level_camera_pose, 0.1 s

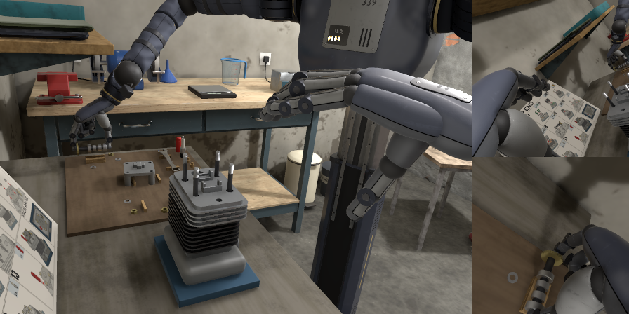R -375 362 938, -1 100 0, -91 -2 -41, 47, tips 15 4 125, 15 89 126, 6 44 64, -10 41 58, -21 40 52. L 90 120 320, -51 76 40, 60 65 -47, 96, tips 15 12 123, 21 -106 124, 4 -107 125, -13 -107 121, -28 -103 103. Base. Camera 1286, 3 36 93, 100 -7 0
R406591485499600500409498459047t500500500i500500500m500500500r500500500l500500500 L522530330449576540560565453096t500500500i500500500m500500500r500500500l500500500 B500500500

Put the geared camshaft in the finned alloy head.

R413584477499600500409499459033t501522499i501477499m500501499l500501499 L523530330t500499501m500501500l500498500
